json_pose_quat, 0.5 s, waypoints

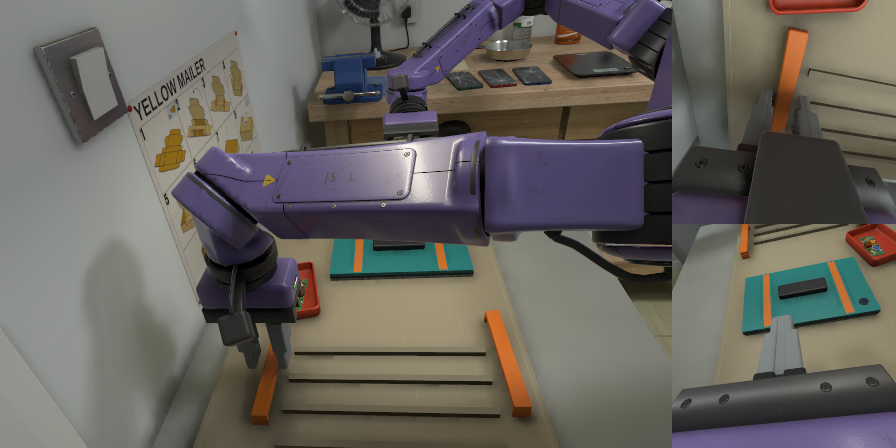R 494 -116 90, -2 89 -45, 100 2 0, 0. L 675 233 50, 0 0 -100, -100 -1 0, 26. Base. Camera 522 568 449, 14 -83 -55, -99 -10 -10
{"right": {"position": [0.494, -0.116, 0.090], "rotation": [0.373, -0.595, -0.610, -0.366], "gripper": 0.000}, "left": {"position": [0.675, 0.233, 0.050], "rotation": [0.001, -0.711, 0.703, -0.002], "gripper": 0.026}, "base": [0.000, 0.000, 0.000]}

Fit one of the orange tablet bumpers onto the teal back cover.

{"left": {"position": [0.675, 0.231, 0.039]}}
